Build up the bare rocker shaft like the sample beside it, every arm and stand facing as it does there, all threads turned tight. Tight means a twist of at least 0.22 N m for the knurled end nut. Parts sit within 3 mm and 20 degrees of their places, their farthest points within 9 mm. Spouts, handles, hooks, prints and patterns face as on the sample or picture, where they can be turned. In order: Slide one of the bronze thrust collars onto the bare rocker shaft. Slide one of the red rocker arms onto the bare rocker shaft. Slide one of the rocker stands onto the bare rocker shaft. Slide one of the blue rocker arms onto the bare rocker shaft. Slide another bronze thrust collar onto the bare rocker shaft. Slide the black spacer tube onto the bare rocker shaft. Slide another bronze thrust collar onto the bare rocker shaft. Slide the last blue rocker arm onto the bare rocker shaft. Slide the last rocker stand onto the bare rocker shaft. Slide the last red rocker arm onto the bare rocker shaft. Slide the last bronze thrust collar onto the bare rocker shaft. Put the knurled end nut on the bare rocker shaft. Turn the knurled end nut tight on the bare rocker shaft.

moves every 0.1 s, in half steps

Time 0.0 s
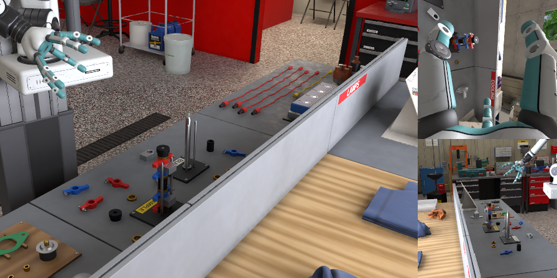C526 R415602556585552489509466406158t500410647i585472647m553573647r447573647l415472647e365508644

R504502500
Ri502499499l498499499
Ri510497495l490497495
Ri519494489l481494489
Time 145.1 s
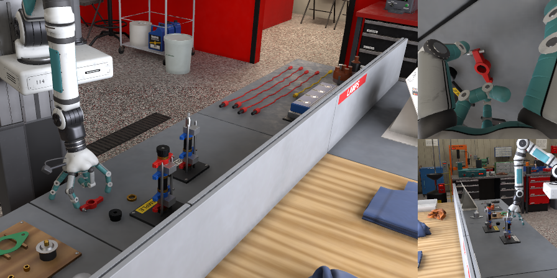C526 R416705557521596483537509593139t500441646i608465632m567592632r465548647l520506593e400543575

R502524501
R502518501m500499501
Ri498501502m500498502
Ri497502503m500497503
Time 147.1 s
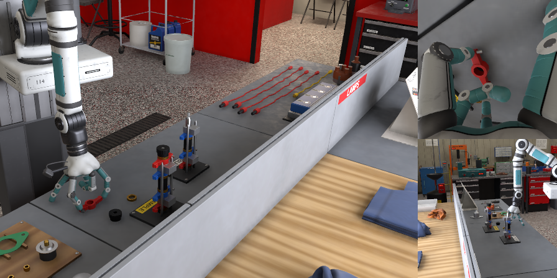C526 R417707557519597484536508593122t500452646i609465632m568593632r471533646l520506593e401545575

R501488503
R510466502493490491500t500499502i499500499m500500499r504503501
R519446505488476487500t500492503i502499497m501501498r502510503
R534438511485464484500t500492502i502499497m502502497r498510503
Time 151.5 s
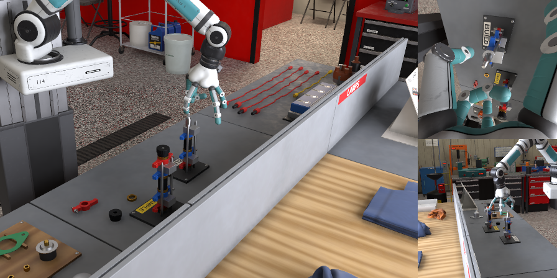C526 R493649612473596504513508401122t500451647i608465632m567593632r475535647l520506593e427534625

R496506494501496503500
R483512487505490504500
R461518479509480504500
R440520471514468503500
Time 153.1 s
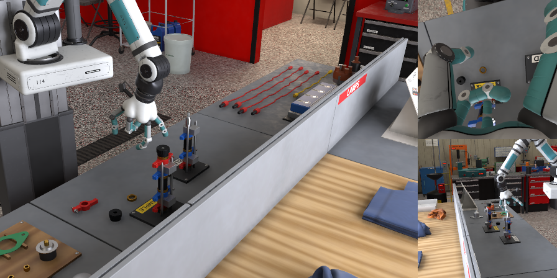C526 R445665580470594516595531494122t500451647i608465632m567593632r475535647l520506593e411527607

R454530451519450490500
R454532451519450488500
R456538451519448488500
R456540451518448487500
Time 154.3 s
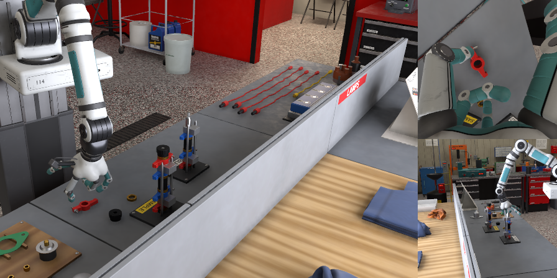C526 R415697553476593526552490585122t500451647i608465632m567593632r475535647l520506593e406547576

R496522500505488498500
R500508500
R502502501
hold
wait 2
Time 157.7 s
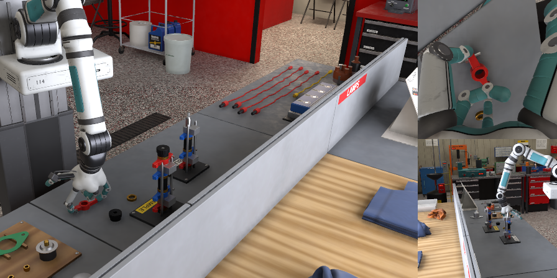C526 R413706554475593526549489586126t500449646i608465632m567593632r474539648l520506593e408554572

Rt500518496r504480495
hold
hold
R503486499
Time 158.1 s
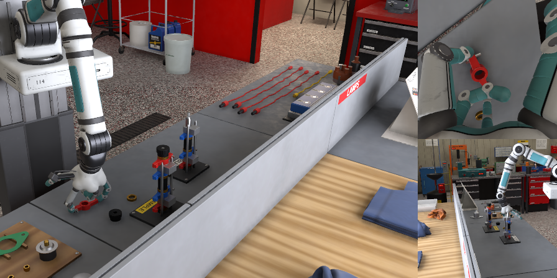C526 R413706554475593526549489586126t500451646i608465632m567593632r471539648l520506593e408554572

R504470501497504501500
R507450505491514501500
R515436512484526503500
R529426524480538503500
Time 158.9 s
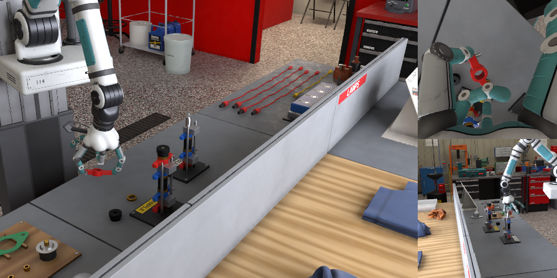C526 R425680565483598512583508556126t500451646i608465632m567593632r470539648l520506593e404530594

R549456553482550496500
R549460553485550494500
R549462551486552492500
R547462550486552491500
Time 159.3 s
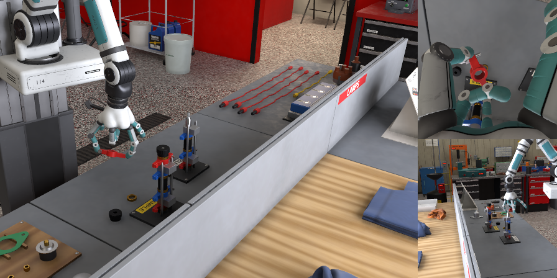C526 R435671576490599504598509519126t500451646i608465632m567593632r470539648l520506593e402521607

R545464551487552489500
R545466551490552488500
R546468549493552485500
R548470548496552483500
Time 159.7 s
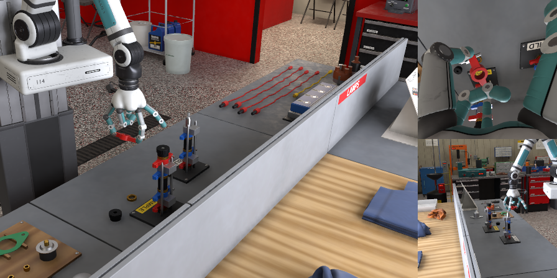C526 R445663587500600497598499479126t500451646i608465632m567593632r470539648l520506593e397516618

R548470548497552484500
R550470549500550483500
R553472546503550482500
R556472545505550481500
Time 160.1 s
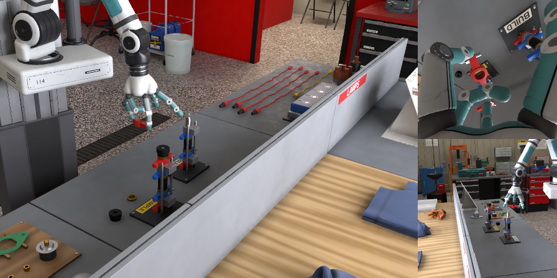C526 R456656598511599494582487444126t500451646i608465632m567593632r470539648l520506593e393513625

R558474545508550479500
R563476543510550480500
R570478541512550481500
R578482536513548482500
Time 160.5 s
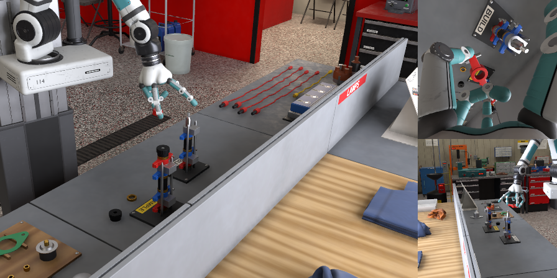C526 R470650608524597493552481417126t500451646i608465632m567593632r470539648l520506593e392512629

R580486530515548482500
R581492522515544484500
R576500514514536486500
R557504507510526491500
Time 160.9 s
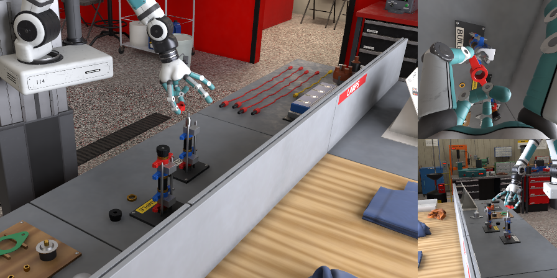C526 R487648613533594494520487403126t500451646i608465632m567593632r470539648l520506593e399515630

R538506501507516494500
R521504501503508497500
hold
hold
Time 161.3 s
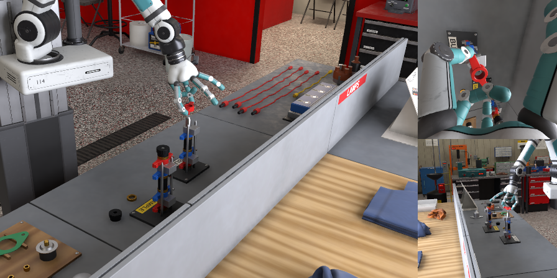C526 R492648613535593494511489401126t500451646i608465632m567593632r470539648l520506593e402516630

hold
R501510496
R502520494
R501524496
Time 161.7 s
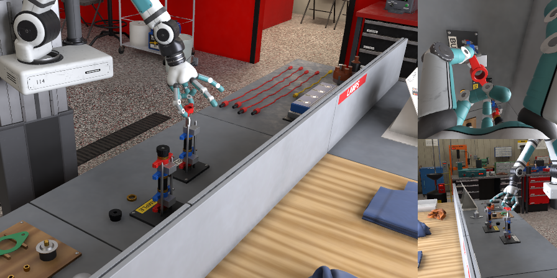C526 R492650612535594494512489401126t500451646i608465632m567593632r470539648l520506593e403517629

R503524499498502499500
R502526501
R504528501501500498500
R503524499500500496500
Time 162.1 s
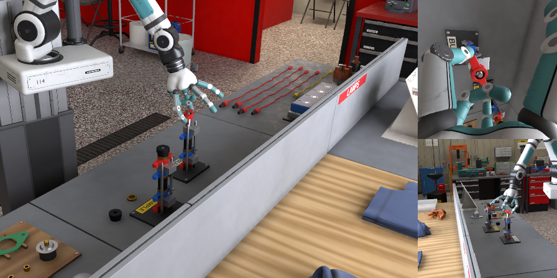C526 R492655612536593493511489401126t500451646i608465632m567593632r470539648l520506593e407519629

R501520498499500491500
R499514502497500484500
R499508502495500479500
R497504503493500472500
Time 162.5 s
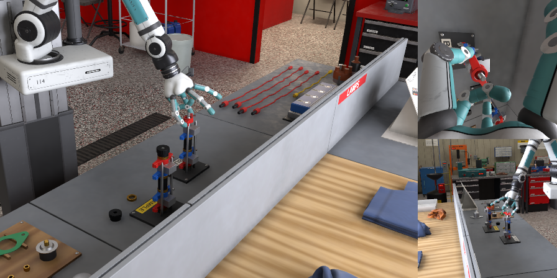C526 R491658612546588491509485402126t500451646i608465632m567593632r470539648l520506593e407519629

R497504503495502468500
R499504504495508473500
R499506502495518479500
R501506503496526488500
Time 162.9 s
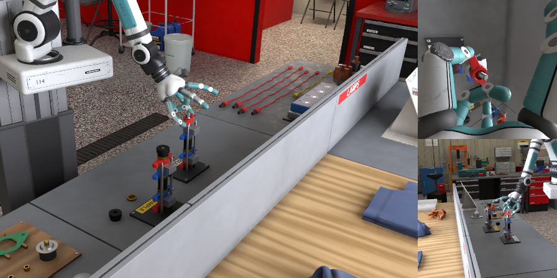C526 R490658612562577484499480402126t500451646i608465632m567593632r470539648l520506593e407519630

R503506503498532495500
R504504501499534497500
R502504501499530497500
R502506501499522497500
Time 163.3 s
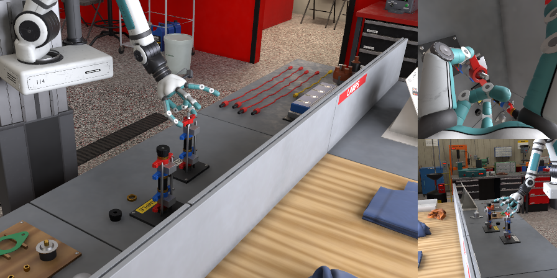C526 R490658612559575469476479405126t500451646i608465632m567593632r470539648l520506593e410520634

R502510501500516500500
R502516501
R502520501500502500500
R502514501
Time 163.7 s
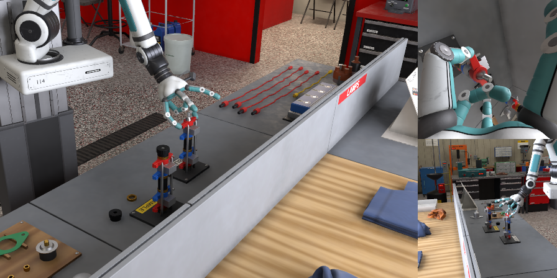C526 R490660612556574464469479407126t500451646i608465632m567593632r470539648l520506593e413522636

hold
hold
Rt500483499r492511500
Rt500474498r490514500
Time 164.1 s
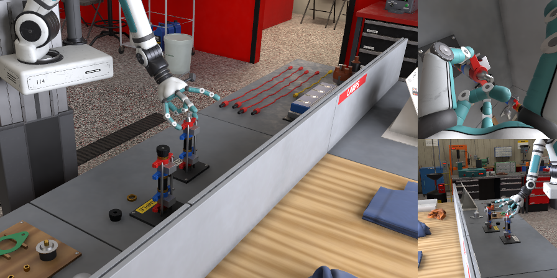C526 R490661612557574464468479407128t500449646i608465632m567593632r470540648l520506593e413522636

Rt500471497r489515500
R504502500t500493500r496507499
Rt500509502r502499499
Rt500515502r504495499
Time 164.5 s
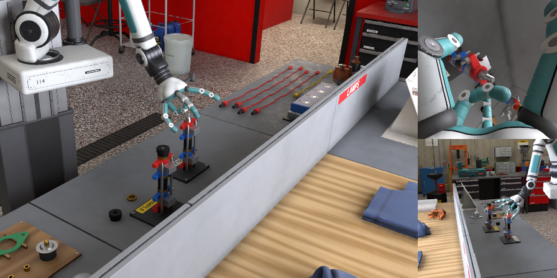C526 R490661612557574464469479407150t500430645i608465632m567593632r462552647l520506593e413522636

Rt500510501
hold
Rt500502500r501499500
hold
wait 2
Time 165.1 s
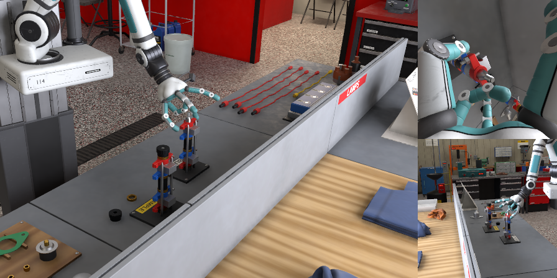C526 R490661612557574464469479407140t500440646i608465632m567593632r465548647l520506593e413522636

R493502506
R482500513
R468496522501500503500
R456494531502500505500
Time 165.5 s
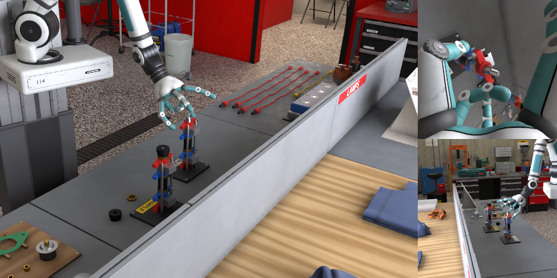C526 R485660615556575465469480407140t500440646i608465632m567593632r465548647l520506593e411521637

R454488532505500508500
R457484529508500512500
R470484518507500511500
R485488511505500510500
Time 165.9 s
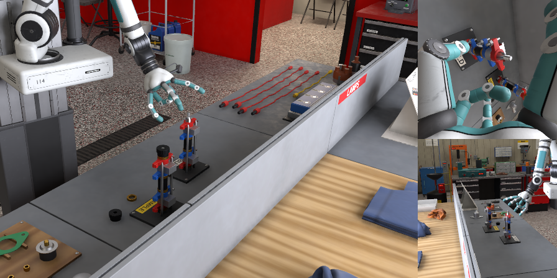C526 R476657621551580468470482406140t500440646i608465632m567593632r465548647l520506593e401516639

R495496507
hold
hold
hold
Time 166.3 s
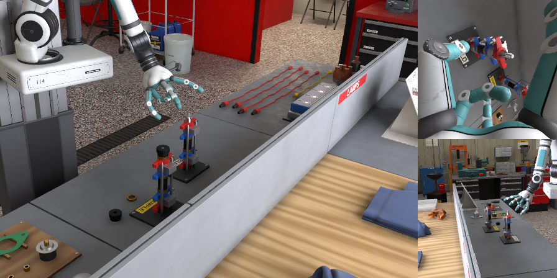C526 R474656622549581469471482406140t500440646i608465632m567593632r465548647l520506593e399515639

R497512492499496504500t500502500i505498497m484477515r502498500l468490547
R487522484498490510500t500506500m482474515r504495500l406469557
R473538481497480518500t500509500m482476511r506492499l370458525
R461550483497470525500t500510500m489485503r507491499
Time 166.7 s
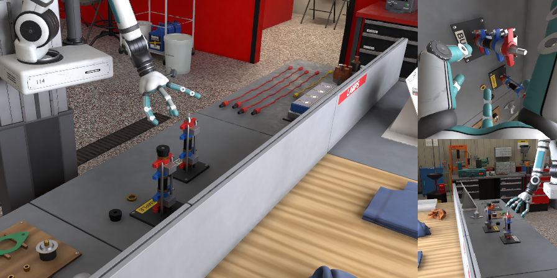C526 R469662619544586473484478404109t500447646i613463628m549567646r469542647l421474649e401516637

R454556485498462529500t500511500m492489501r507491498
R453556484498458529500t500511496m493491501r507491495
R455554479499454530500t500511492m493491501r506491492l494498495
R456552470501454530500t500510489m493491500r506491489
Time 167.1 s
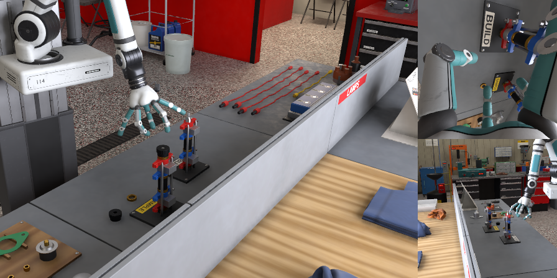C526 R458675615531594485521477405080t500462641i613463629m540556647r478531640l387464629e408519631

R462548454504454529500t500507491m493491500r506492491
R471542442503454527500m494491500r503497495
R481530442503460520500m494491500r502497498
R491520450501470513500m493491500
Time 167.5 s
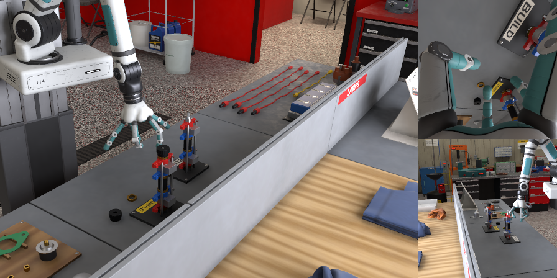C526 R452682603518598495553486417063t500467634i613463629m533545647r482525633l387463629e412524619

R496516454500474511500t500500501m493490500
R498518448500468511500m493490497
R498522431501460515500m493490493
R498528414500454517500t500501499m493491490
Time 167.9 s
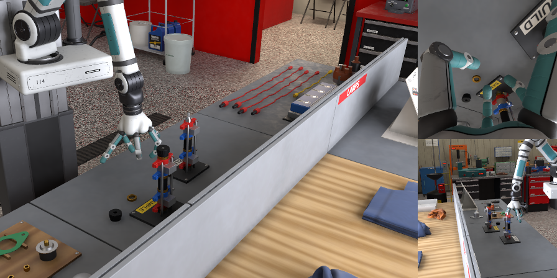C526 R450686590509600499575493435052t500467634i613463629m523532642r483524633l387463629e414528610

R499536406498452516500t500501498m494492489
R498540409499464515500m497497494
R495542421498488510500t500501499m498497496
R494540436499504504500t500502500m498497498
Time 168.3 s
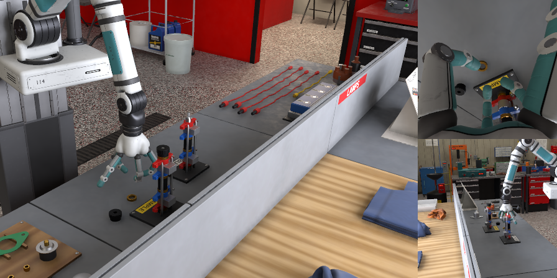C526 R448695571500600500587500451047t500468633i613463629m519526634r483524633l387463629e418538597

R497532458499508502500t500503500
R500522478t500501500i498500502m499498499r502497498l501500501
Rt500498500i500500501r501500500l500499500
R503504499498502499500t500501500l500499500
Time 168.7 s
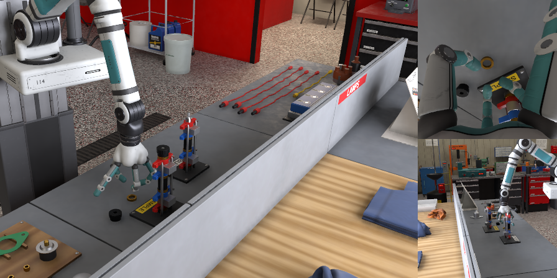C526 R448699567500600500585500448043t500469633i613463629m518524632r484523632l387463629e419542592

R502502501t500502499i499501501m498497499r502498499l502501502
Rt500507496i496501504m495494496r504494496l504502504
R502506501t500501500i501500499m500500501r499500500l500501500
R502518501i503499497
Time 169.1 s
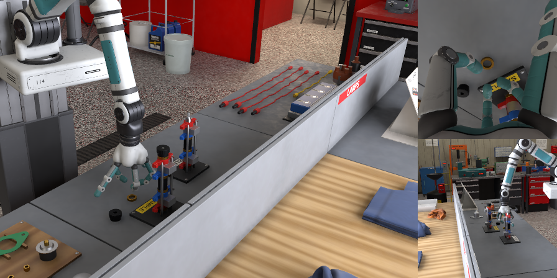C526 R448700567500600500585500448036t500473631i610464631m515521631r485521631l389464631e419543592

R502532501t500497502i503499497m502503502l498499498
R502544501
R503546499
R503538499
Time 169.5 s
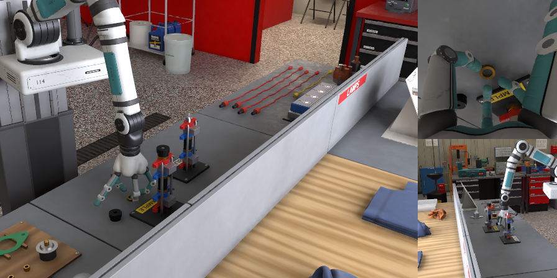C526 R447708567500600500585500448041t500471632i613463629m517523633r483523632l387463629e422549589

R502526501
R504520501500500500500
R502516501
R502510501
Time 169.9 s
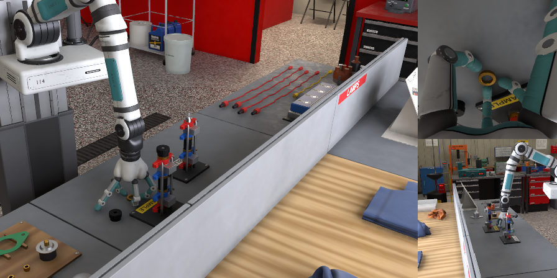C526 R448712567500600500585500448041t500471632i613463629m517523632r483523632l387463629e424553587

Rr500501501
Rt500500501
Rm501501501
Rt500503501m499499501r501499501
Rt500505501m498497501r503497501
hold
Rt500504500m497496500r503496500
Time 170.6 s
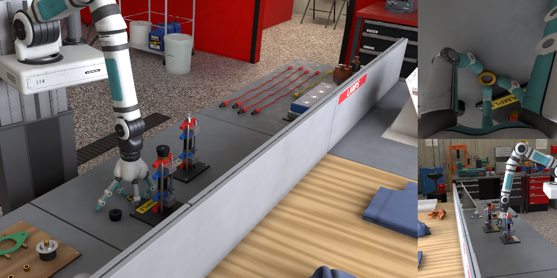C526 R448712567500600500585500448034t500476632i613463629m515521632r485520632l387463629e424553587

Rt500504500m497496500r503496500
hold
Rt500498501m498497501r499501501
Rt500500499m500500499r500499500
Rt500502498i496501504m499498498r501498498l502501502
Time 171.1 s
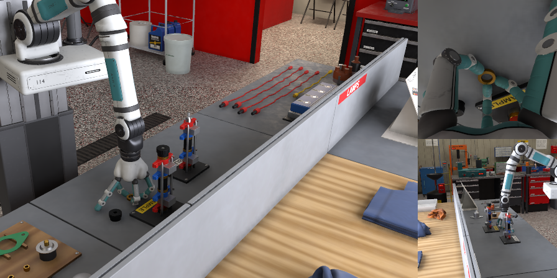C526 R448712567500600500585500448029t500477632i613463629m513518632r487518632l387463629e424553587

Rt500504498i494502505m499498498r502497498l506502505
Ri494502505l506502505
Ri494502505l506502505
Ri494502505l506502505
Rm498498499r502497499
Ri494502505l506502505
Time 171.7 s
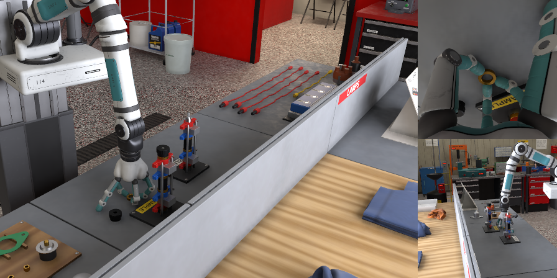C526 R448712567500600500585500448027t500479631i609465633m513517631r487517632l391465633e424553587

R503500499
R503488499
R503470503t500504498i494502505m498497499l506502505
R503450510499500497500t500503499i494502505l506502505
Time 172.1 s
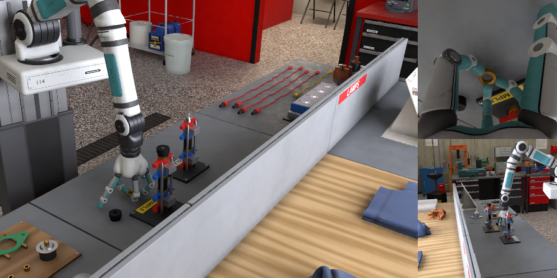C526 R448707567500600500585500448027t500479631i603467638m513517632r487517632l397467638e423550589

R506436519497502497500t500502499m499498499r502498499
R511428538498510499500i499500501l501500501
R516426555501518503500
R518428565503522503500t500503498
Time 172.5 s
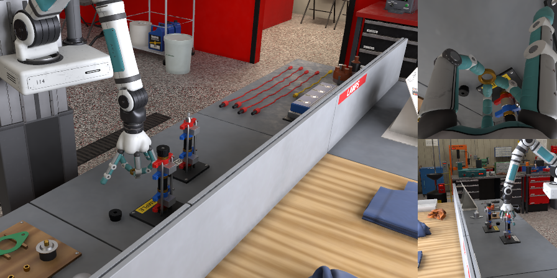C526 R450691577501600499580499440027t500478632i600467640m513517632r487518632l400467640e418537599

R521432570505526504500r502497498
R523436569502528505500t500504498m498497498
R526436567502530505500i500500499l500501500
R531434565501532503500r502496498
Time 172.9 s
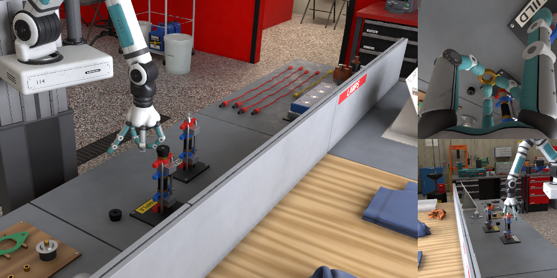C526 R455676592498600500565502424027t500479632i598468641m513517632r487518632l401468641e413526612

R535432560502534501500
R540432553500534500500
R549434546501534498500
R557440541499534497500
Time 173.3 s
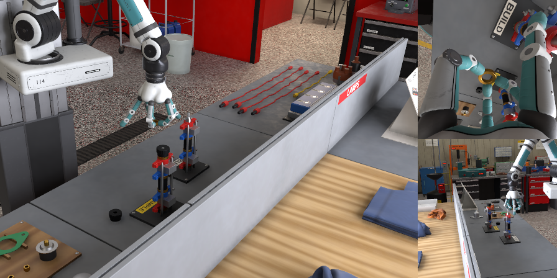C526 R463661603499600500543501410027t500479632i596469643m513517632r487517632l403469642e406519623

R568446534499534497500
R582460531501532498500
R588476527501528498500
R583494525501524498500
